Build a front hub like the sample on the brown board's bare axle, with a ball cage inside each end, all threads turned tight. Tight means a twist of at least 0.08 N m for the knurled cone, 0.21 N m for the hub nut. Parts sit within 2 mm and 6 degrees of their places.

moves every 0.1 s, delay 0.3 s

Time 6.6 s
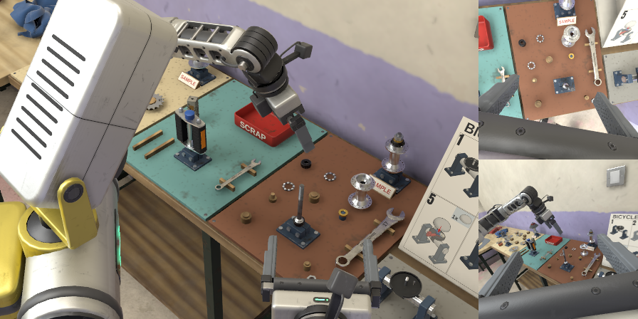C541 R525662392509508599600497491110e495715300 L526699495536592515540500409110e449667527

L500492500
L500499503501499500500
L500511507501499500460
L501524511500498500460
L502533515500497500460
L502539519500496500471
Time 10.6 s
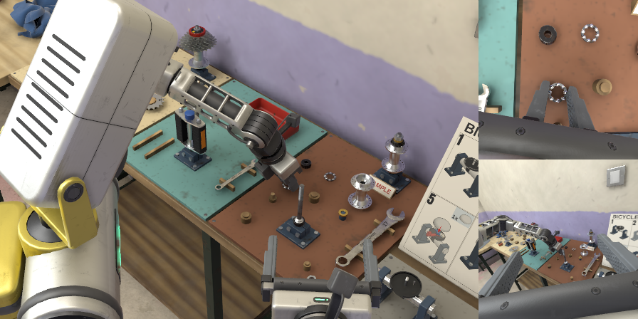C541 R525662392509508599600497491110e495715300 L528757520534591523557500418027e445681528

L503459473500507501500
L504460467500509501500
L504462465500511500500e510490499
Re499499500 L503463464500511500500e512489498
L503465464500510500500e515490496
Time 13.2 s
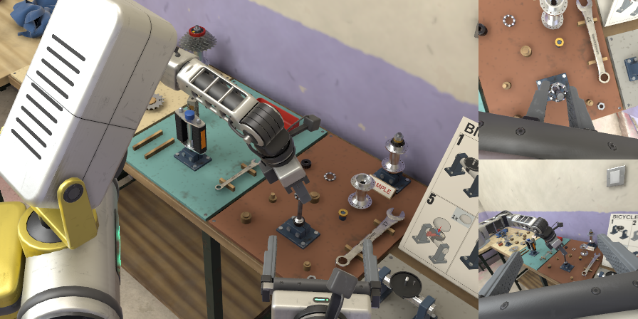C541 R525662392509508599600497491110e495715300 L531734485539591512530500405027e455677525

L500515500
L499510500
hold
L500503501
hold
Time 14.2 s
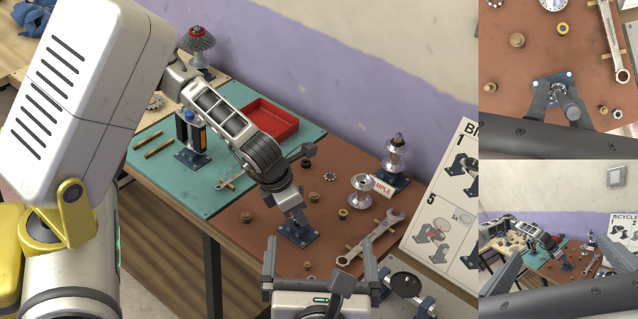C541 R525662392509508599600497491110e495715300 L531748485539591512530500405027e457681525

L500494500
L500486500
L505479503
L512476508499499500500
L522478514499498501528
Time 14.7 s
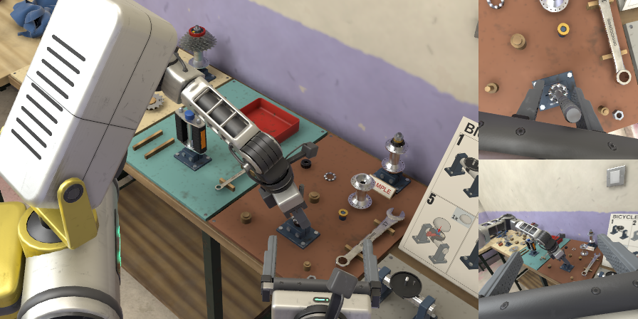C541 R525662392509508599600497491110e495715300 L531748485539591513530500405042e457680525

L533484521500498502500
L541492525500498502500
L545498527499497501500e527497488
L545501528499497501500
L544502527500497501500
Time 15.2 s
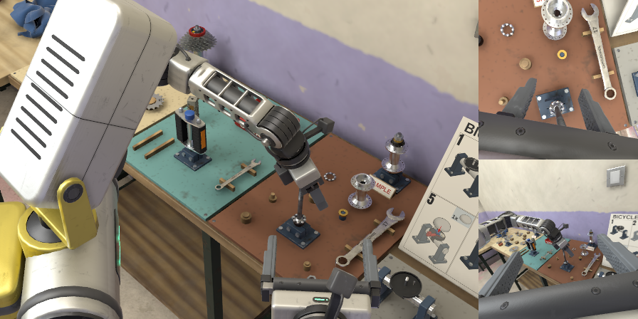C541 R525662392509508599600497491110e495715300 L543736493537592513533500405070e463677523

L536503522
L526502515
L515501509
L505501504
L501501501
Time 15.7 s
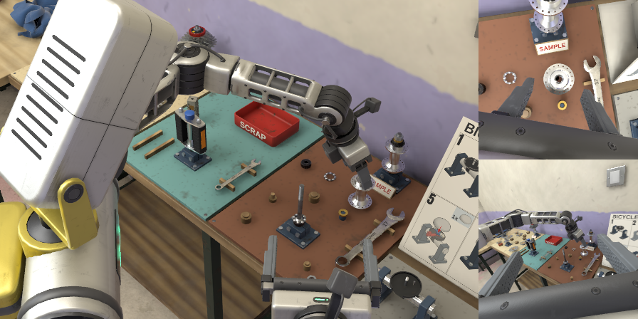C541 R525662392509508599600497491110e495715300 L563737505534593513537500407070e475677516

hold
hold
L499507498
L499514497
L500518497
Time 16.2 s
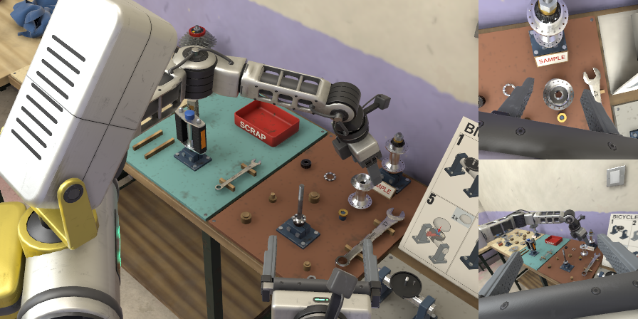C541 R525662392509508599600497491110e495715300 L567737508535593514537500407070e478678514

L500519498
L499516499
L500511499
hold
L500501500
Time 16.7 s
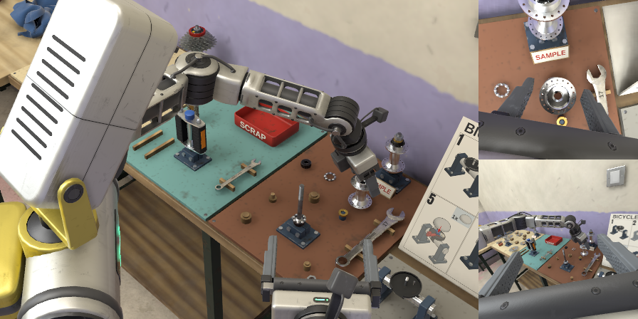C541 R525662392509508599600497491110e495715300 L567745507535593514537500407070e478681513

hold
L500500500500499501476
hold
L500500500500500500500
hold
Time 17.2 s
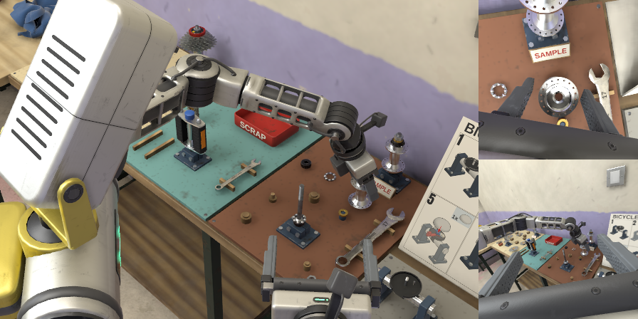C541 R525662392509508599600497491110e495715300 L567747507535593514537500407070e478682513

L500500500
L500500500500500500492
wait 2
L500492500
L500484499
L498479498
L493477496
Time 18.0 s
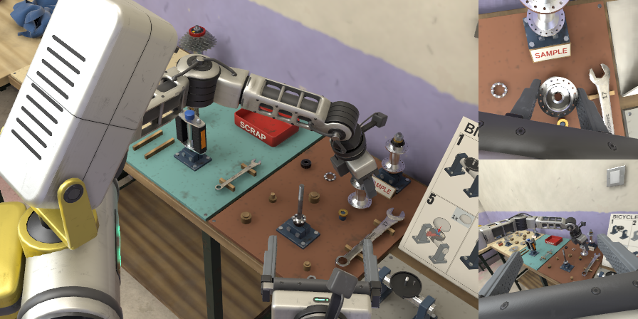C541 R525662392509508599600497491110e495715300 L567747507534593514537500407051e479682513

L485472491500501500500
L478468487
L473466484500502500500
L470465482e479484512
L469465481500502501500
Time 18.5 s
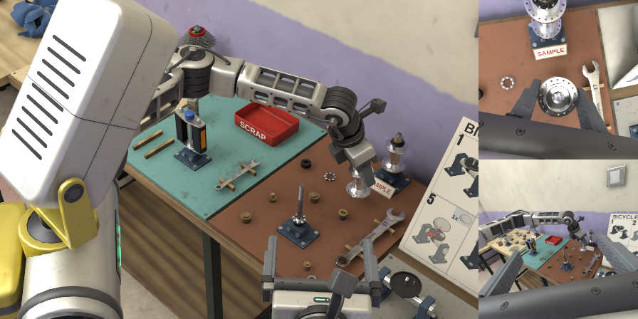C541 R525662392509508599600497491110e495715300 L564736504535593514537500407051e475678516

L469465481499503501500
L469466481499503500500
L468469481500502500500
L471475483500502501500
L476484485
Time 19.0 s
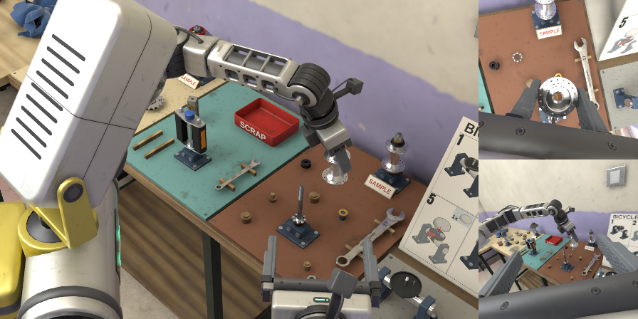C541 R525662392509508599600497491110e495715300 L548717495535593512533500406051e465670522

L482496489
L488505492
L493511496
L497512498500501500500
L499508500
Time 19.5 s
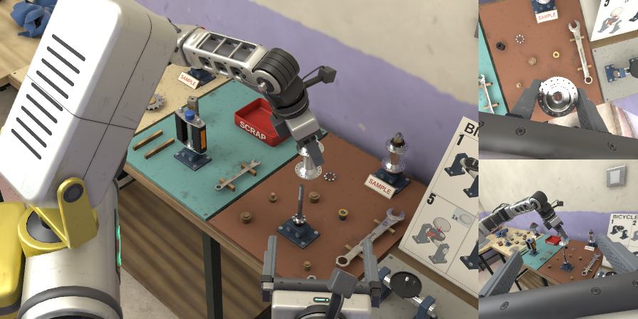C541 R525662392509508599600497491110e495715300 L534706486535593511530500405051e459667524

L500503500
hold
hold
L500505500
L500510500
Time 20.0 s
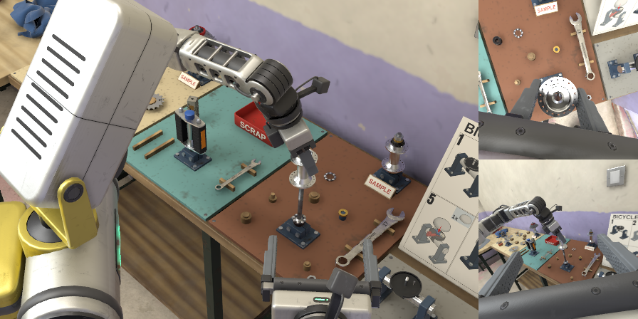C541 R525662392509508599600497491110e495715300 L532711485535593511530500404051e457669525

L500513500
L500514500
L500519501
L500525500e498504501
L500530500
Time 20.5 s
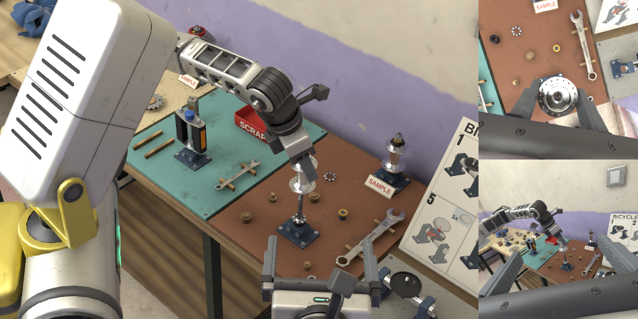C541 R525662392509508599600497491110e495715300 L532716485535593511530500404051e457671525

L500532500
L500531500
L500526500
L500519500
L500511500
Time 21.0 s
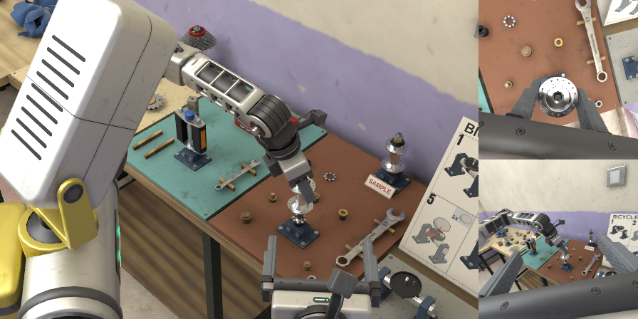C541 R525662392509508599600497491110e495715300 L532731485535593511530500404051e457674525

L500505500
L500501500
hold
hold
L500501500500500500515
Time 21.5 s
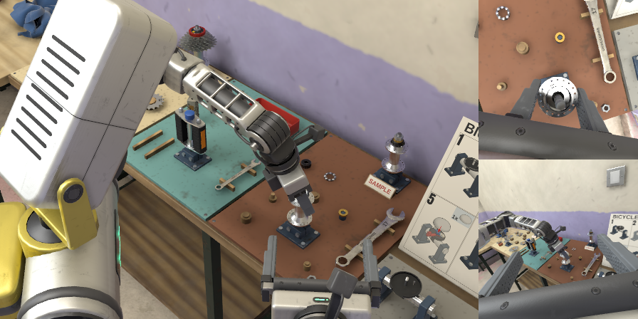C541 R525662392509508599600497491110e495715300 L532738485536593511530500404051e458677525

hold
hold
hold
L500495500
L500487500
L501478501
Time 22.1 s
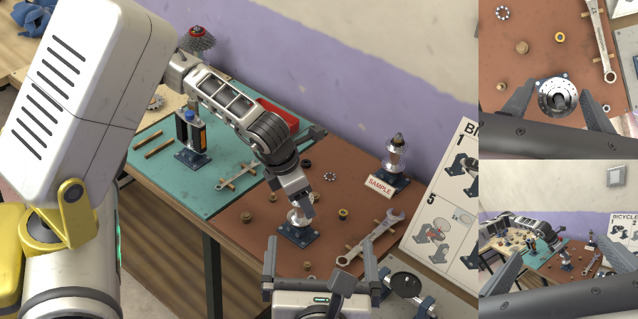C541 R525662392509508599600497491110e495715300 L532738485536593511530500404066e458677525

L502469504500499500500
L504468508500498500475
L506473514500497500500
L509483519500497500500
L512494524500497501500e499495500
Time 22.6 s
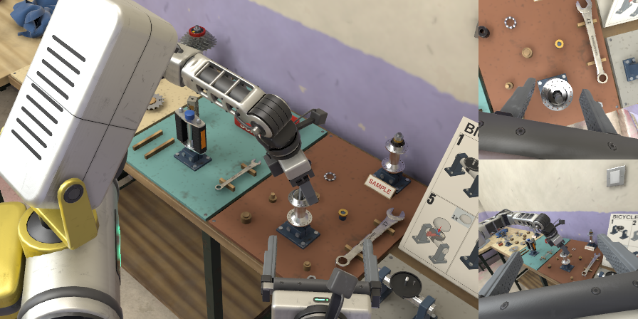C541 R525662392509508599600497491110e495715300 L533727486536593511530500405066e457675525

L515504530500495501500
L517514535500494500500
L518521538500493500500
L518524540500493500500
L519526539501493500500
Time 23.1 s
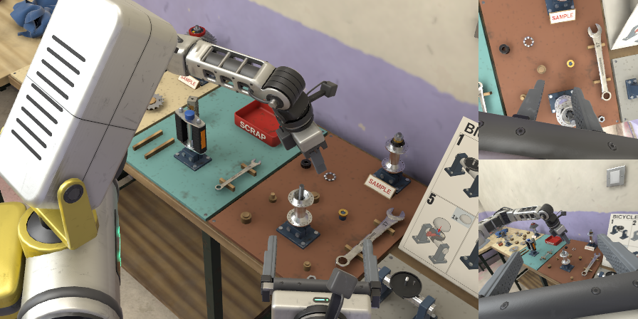C541 R525662392509508599600497491110e495715300 L539723499534593514538500407041e456672525

L518529539501493499500
L517530535500494499500
L514530530500495500500
L510527520501497500500
L505521510
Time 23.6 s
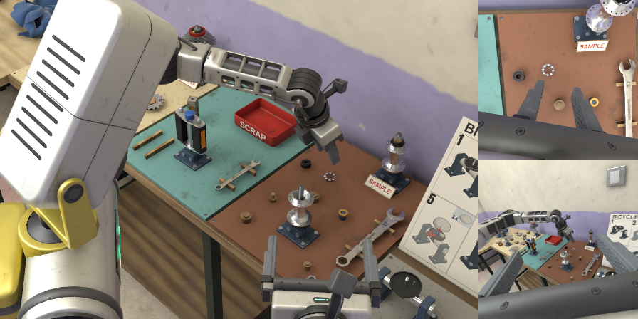C541 R525662392509508599600497491110e495715300 L549737521532593518549500413041e460676524

L502513504500499499500
L500506500
hold
L500500500
hold
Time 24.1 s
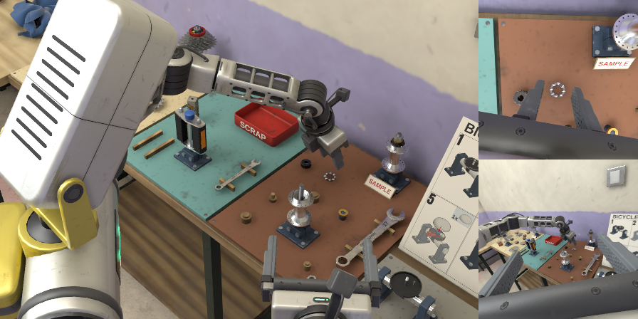C541 R525662392509508599600497491110e495715300 L552748529531593519553500415041e465681522

hold
L500507499
L500514498e504501498
L500519498
L500520498
L499518499
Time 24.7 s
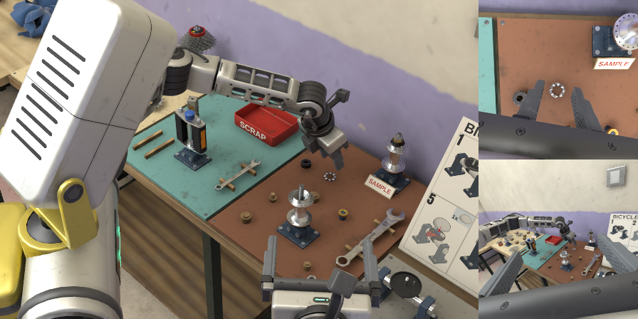C541 R525662392509508599600497491110e495715300 L552749528531593520553500415041e465682521

L500511500
hold
L500501500
L500500500500501500484
hold
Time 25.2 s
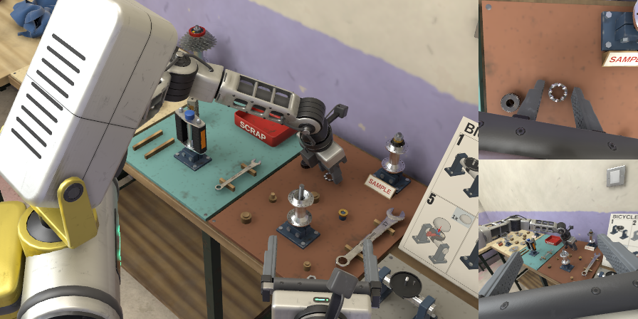C541 R525662392509508599600497491110e495714300 L552759528531593520553500415041e467684520

L500500500500500500500
hold
hold
L500500500500500500496
hold
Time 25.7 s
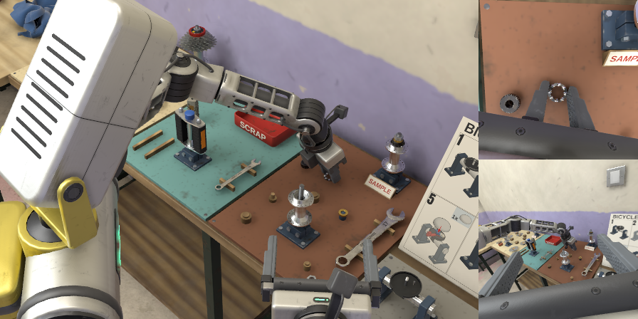C541 R525662392509508599600497491110e495714300 L552759528531593519553500415028e467684520

hold
L500492500
L500485499
L499481497
L496479493
L492475484500502500500
L488472475500504500500
L484470469500505501500
L482470466500506501500
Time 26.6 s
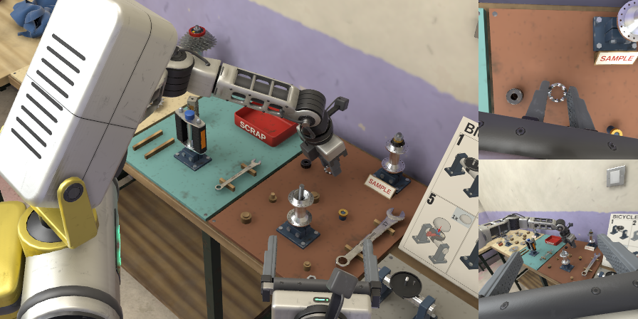C541 R525662392509508599600497491110e495714300 L551751526531593519553500415028e465681522

L482470464499507500500
L482470464499508500500
L482470464500508501500
L482472463500508501500
L483475464500507500500e500489499
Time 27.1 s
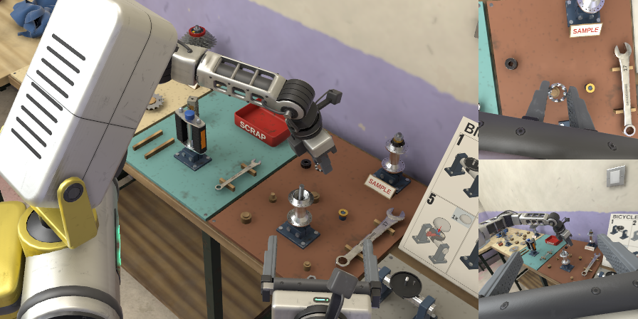C541 R525662392509508599600497491110e495715300 L543735509533593516544500410028e457676525

L484480468500505500500
L487488475499503501500
L491497482499502501500
L496505489
L498510495
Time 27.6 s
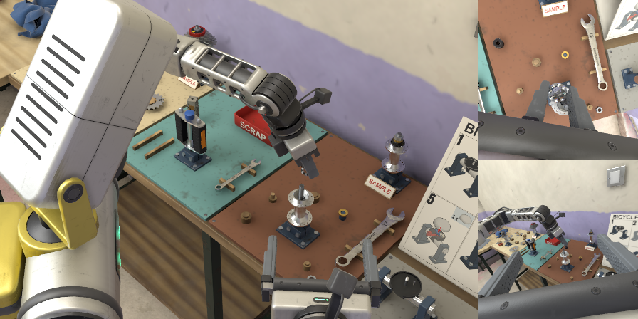C541 R525662392509508599600497491110e495715300 L534720490535593512532501405028e456671525

hold
hold
L500500500
hold
L500501500
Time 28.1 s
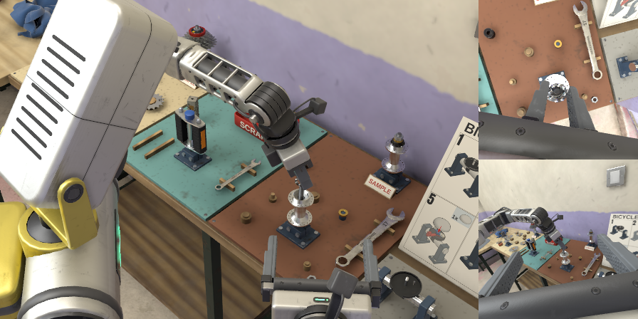C541 R525662392509508599600497491110e495715300 L531722485535593511530500405028e457672525

L501505500
L501511501
L501515501
L500516500
L500513500
L500509500
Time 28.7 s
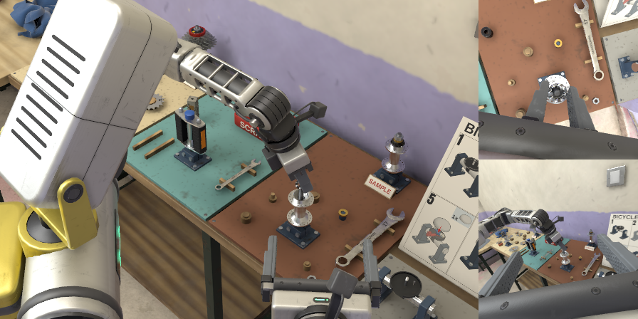C541 R525662392509508599600497491110e495715300 L531726485535593511530500405028e457673525

L500505500
hold
hold
L500500500500500500514
hold
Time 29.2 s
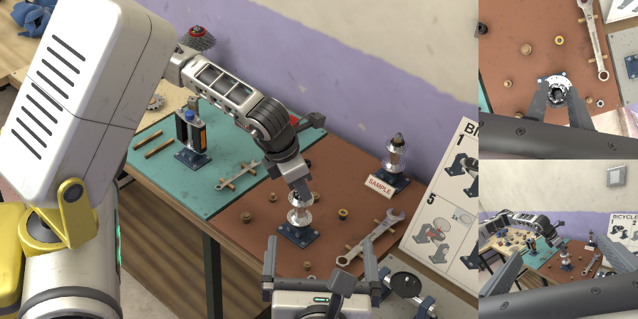C541 R525662392509508599600497491110e495715300 L531730485535593511530500405028e457674525

hold
hold
L500498500
L500491500
L500484502
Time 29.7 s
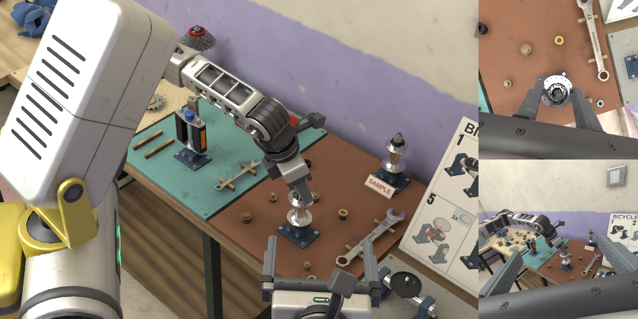C541 R525662392509508599600497491110e495715300 L531730485535593511530500405042e457674525

L501481507499498500500
L502483515497494502496
L504491527495489503500
L506501537493484504500
L507511544491478506500
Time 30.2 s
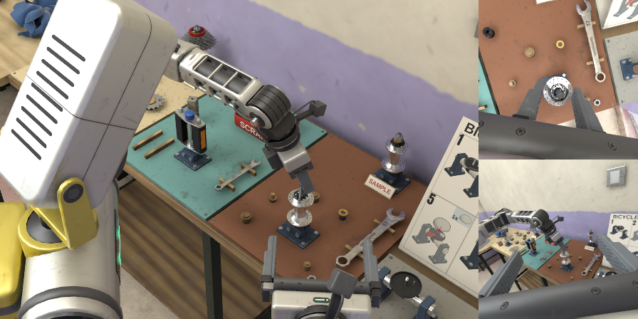C541 R525662392509508599600497491110e495715300 L532723488534594510534498406042e455673525

L507517547490474508500
Re500500500 L506521548491471509500e508501498
L506522548492469509500
L507522547493470509500
L506524546495472509500
